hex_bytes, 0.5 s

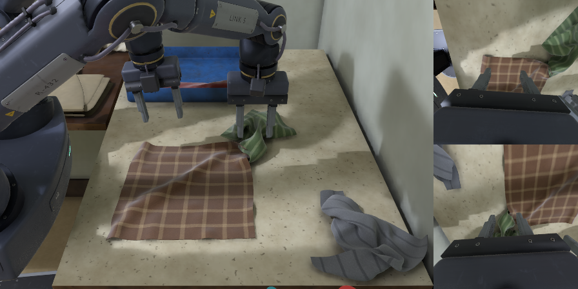R 76 503 739, 1 100 0, -100 1 0, 46. L -117 513 818, 14 99 0, 99 -14 -1, 65. Base. Camera 611, 0 59 81, 100 0 0

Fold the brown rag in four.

BC987682C8008008009468D0B678078C27F980169E800800800
